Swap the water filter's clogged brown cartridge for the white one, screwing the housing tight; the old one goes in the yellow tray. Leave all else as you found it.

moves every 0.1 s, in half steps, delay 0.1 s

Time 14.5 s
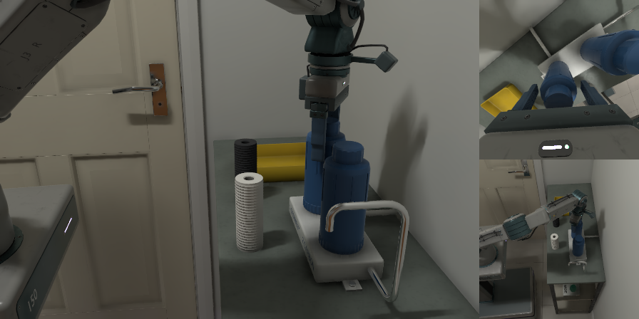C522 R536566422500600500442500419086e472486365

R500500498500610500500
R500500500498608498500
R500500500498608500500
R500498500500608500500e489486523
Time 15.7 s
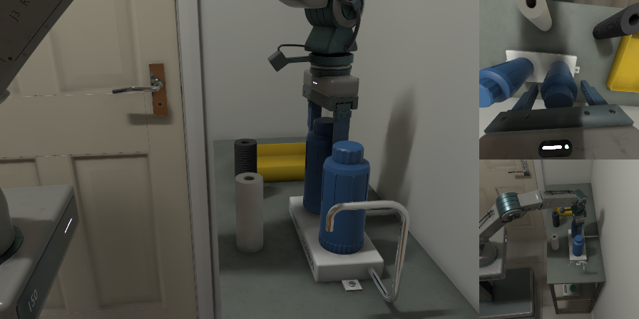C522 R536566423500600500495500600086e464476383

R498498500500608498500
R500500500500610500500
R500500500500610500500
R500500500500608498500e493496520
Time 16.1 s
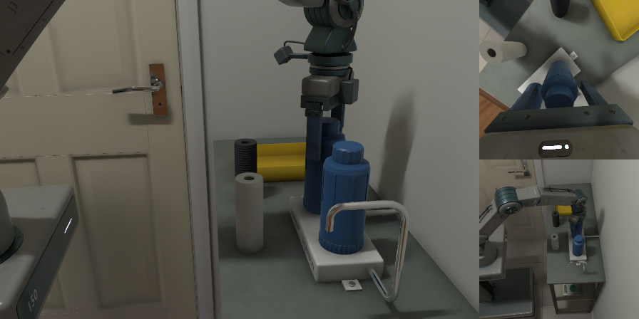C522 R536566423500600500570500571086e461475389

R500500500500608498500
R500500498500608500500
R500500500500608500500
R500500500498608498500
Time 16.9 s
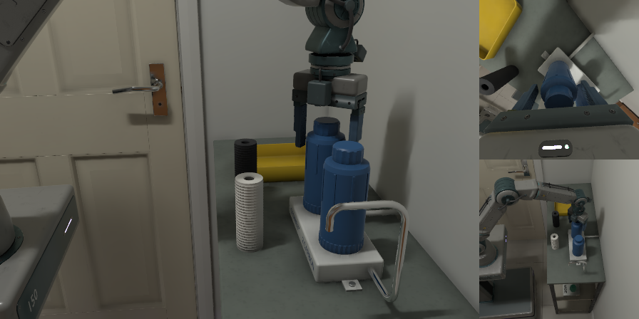C522 R536566423500600500568500427086e458474400

R500500500500534500500
hold
hold
R500500500500498500460
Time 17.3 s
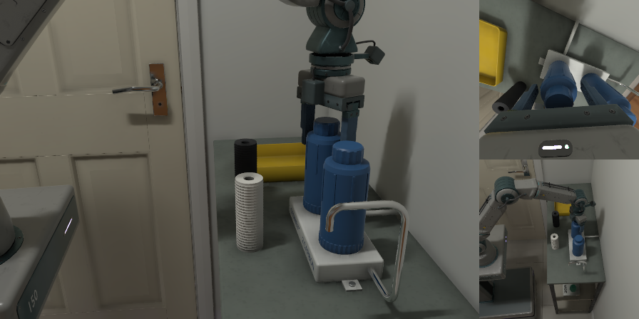C522 R536566423500600500551500414086e458474400

R500500500500500500460
R500500500500500500460
R500500500500500500490
R500500500500496500490
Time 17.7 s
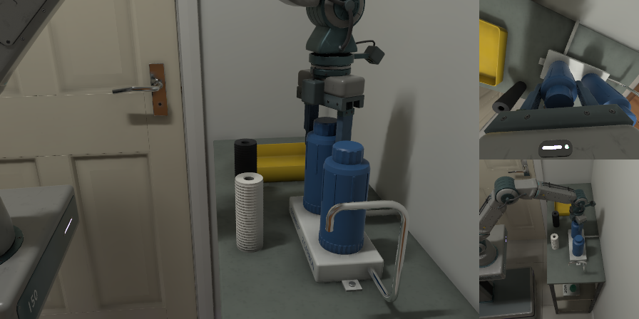C522 R536566423500600500551501414066e458474400

R500500500500476500490
R500500500500452500500
R500500500500424500500
R500500500500402500500
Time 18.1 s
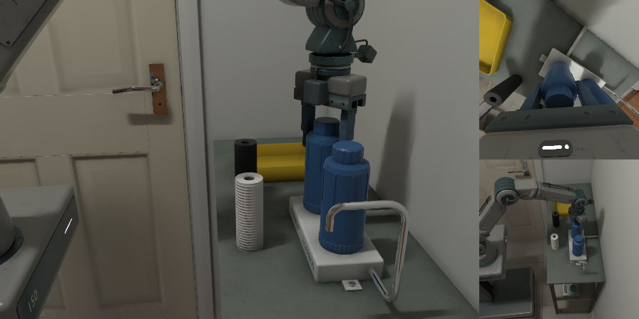C522 R536566423500600500577500437066e458474398

R500500500500394500500
R500500498500392502500
R500500498500390502500
R500500498500390502500e512504469
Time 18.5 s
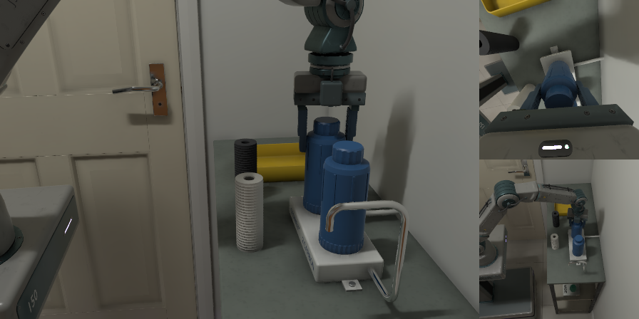C522 R536566423501600500599499513066e460474393

R500500500500392502500
R500500500500392502500
R500500500500392504500
R500500500500390504500
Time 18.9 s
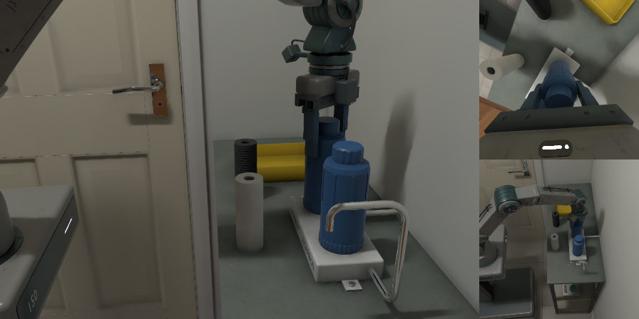C522 R536566423501600500558499581066e462475387

R500500500498390504500
R500500500498392502500e516510471
R500500498498392502500
R500500498498390502500
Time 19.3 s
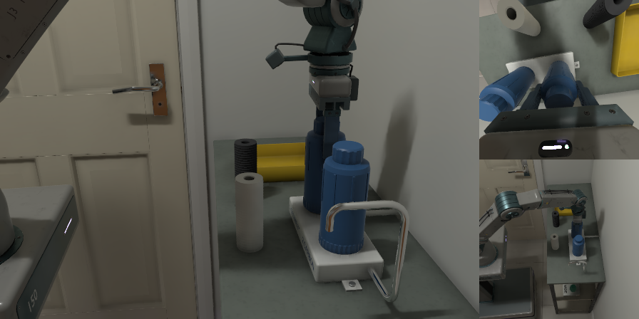C522 R536566423501600501480499598066e464477380

R500500498498390502500
R500500500498392502500
R500500500498392502500
R500500500498392502500e516518471
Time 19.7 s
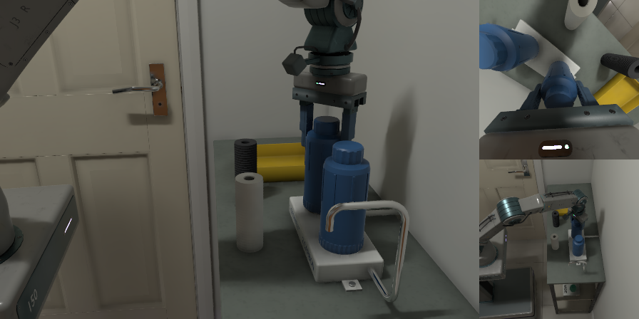C522 R536565423500600501414500552066e467479375

R500498500500392500500
R500498500500390500500
R500498500500390502500
R500498500500392502500
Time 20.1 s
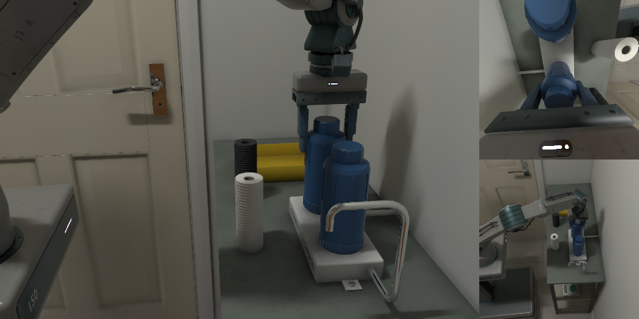C522 R536565422500600500404500472066e470483369

R500498500500392502500e515524473
R500498500500392502500
R498498500500392502500
R498498500500390502500
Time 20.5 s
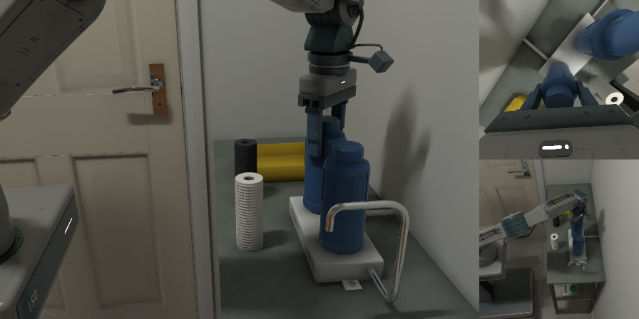C522 R536565422501600500455501411066e473487363

R498498500500390502500e519532477
R498498500498392502500
R498498500498392502500
R498498500498398502500
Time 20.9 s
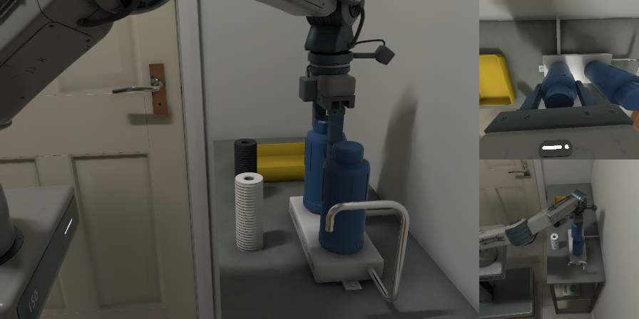C522 R536565422501600501535501406066e476493358

R498498500498434502500
hold
hold
hold
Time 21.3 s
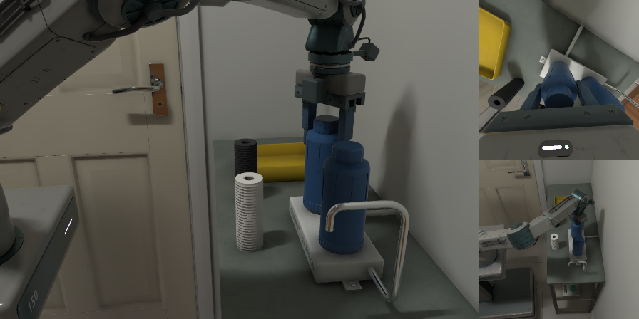C522 R536565422500600501560500420066e477495357

R500498500498500502521
hold
hold
hold
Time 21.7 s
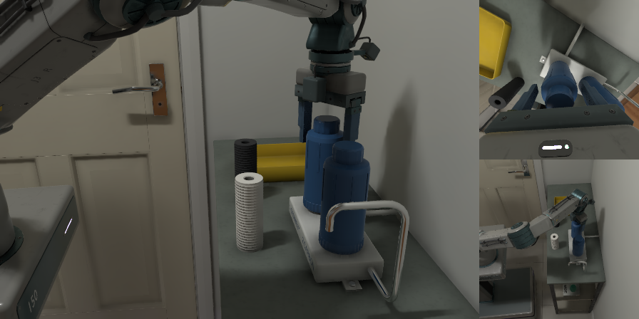C522 R536565422500600500560500420087e477496358

R498500498500526500500e498498498
R498500498500570498500
R500498500500600498500
R500498502500608500500
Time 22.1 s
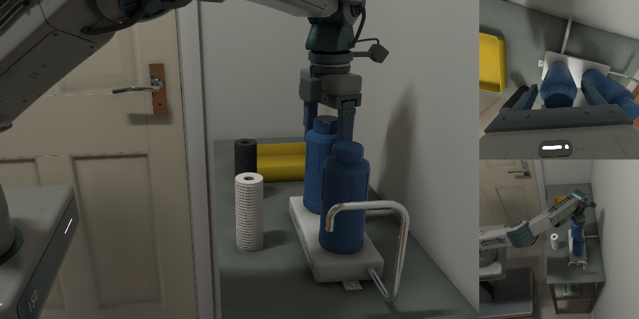C522 R536565422500600500520500402087e475492359

R500500500500608500500e489476521
R500500498500608500500
R500500500500608500500
R500500502498608498500
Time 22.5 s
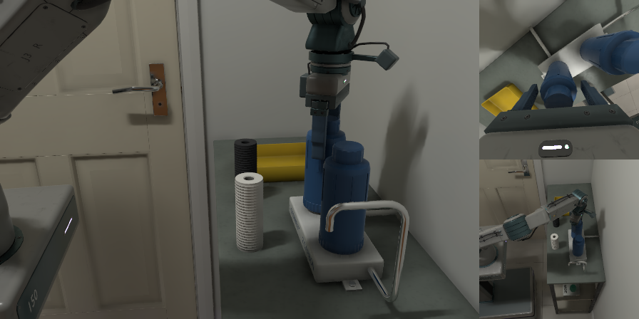C522 R536565422499600500442500419087e472487364

R500500500498610498500e487478523
R500498498500610500500
R500500500500608500500
R500500500500608498500
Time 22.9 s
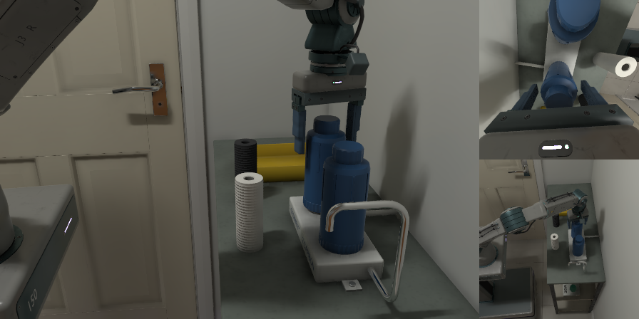C522 R536565422500600500401500488087e469482370

R500500500500608498500
R500498498500608500500
R500500500500608500500e489490525
R500500502500610500500
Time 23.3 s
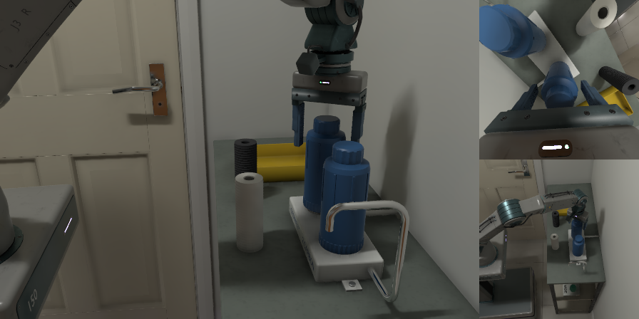C522 R536565422500600500423500564087e466479376

R500500500500610500500
R500498500498608498500
R500500500498608500500
R500500500500608500500e493492522
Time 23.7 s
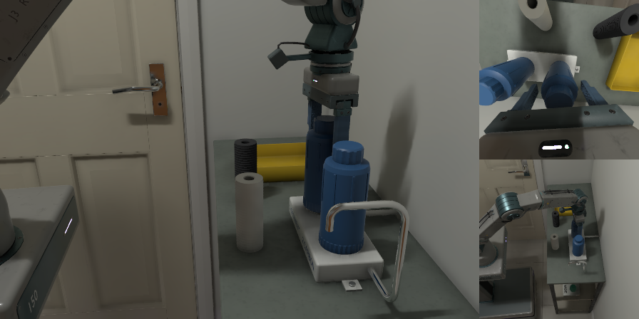C522 R536565423500600500495500600087e464476383

R500500500500608498500
R498500500500608498500
R500500500500608500500
R500500498500610500500
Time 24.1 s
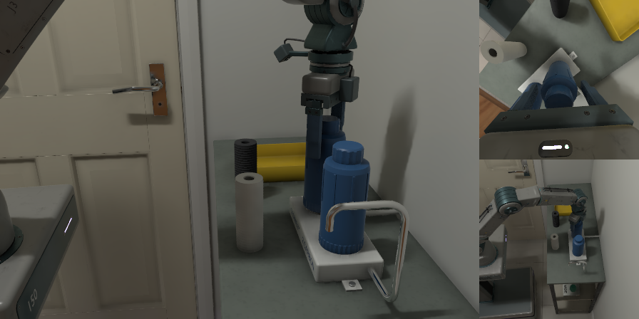C522 R536565423500600500570500572087e462475388

R500500498500610498500
R500500500498608498500e493498522
R500500502498608500500
R500500500500608500500
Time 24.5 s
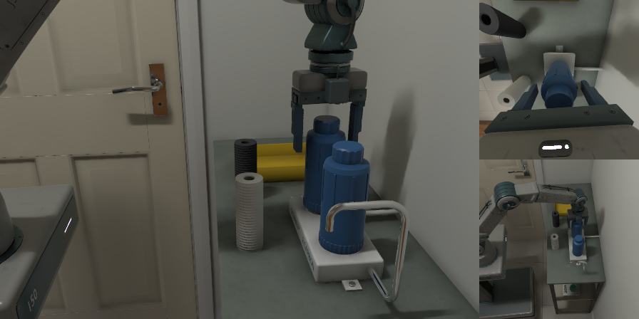C522 R536565423500600500600500497087e460474393

R500500500500608498500
R500500500500608498500
R500500500500598500500
R500500500500576500500
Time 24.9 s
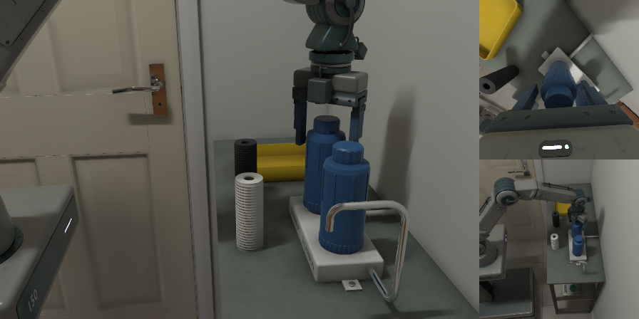C522 R536565423500600500568501427087e458474399

R500500500498548500500
R500500500498520500500
hold
hold
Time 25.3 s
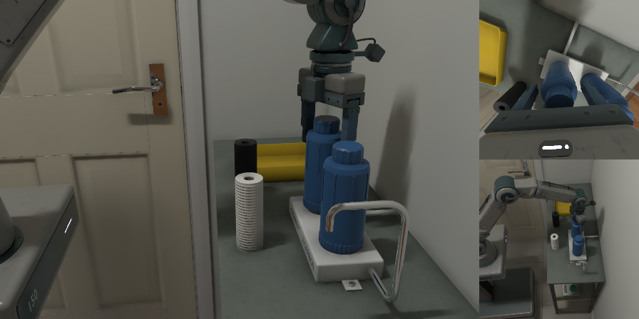C522 R536565423500600500551500414087e458474401

R498500500500498500460
R498500500500500500460
R500500500500500500460
R500500500500500500490
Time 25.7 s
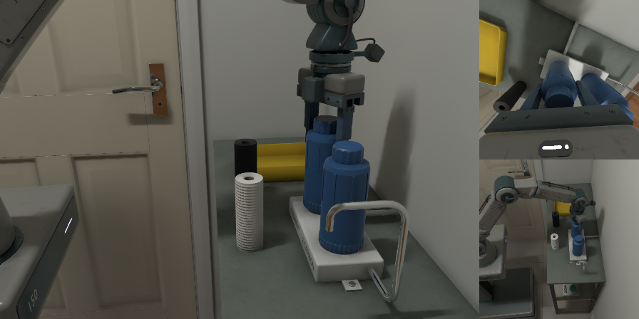C522 R536565423500600500551500414066e458474401

R500500500500488500490
R500500500500464500490e503498484
R500498498502438500500
R500498498502412500500
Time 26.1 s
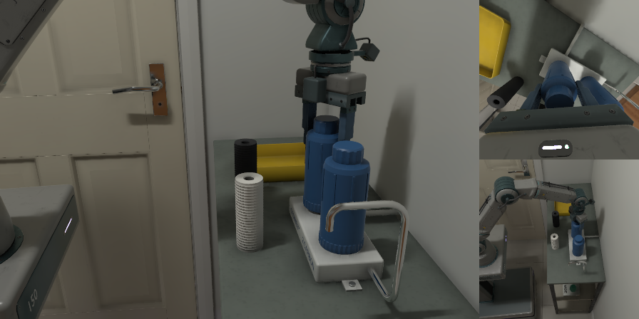C522 R536565423500600500571500430066e458474398

R500498498502396502500
R500498498502392502500
R500498498502392502500
R500498498500392504500
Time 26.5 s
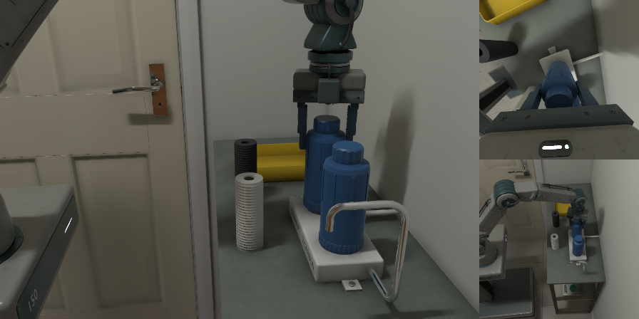C522 R536565423501600500600499503066e459474393

R500496498500390504500
R500496498500390504500e514508469
R500496498500392504500
R500496498500392504500
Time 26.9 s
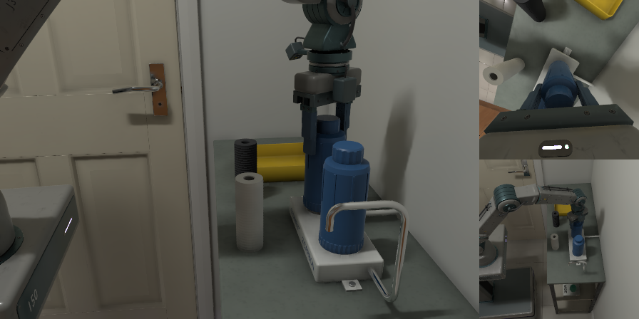C522 R536565423501600500566499575066e461475387

R500496498498392504500
R500496498498392502500
R500494498498390502500
R500494498498390502500e516512471
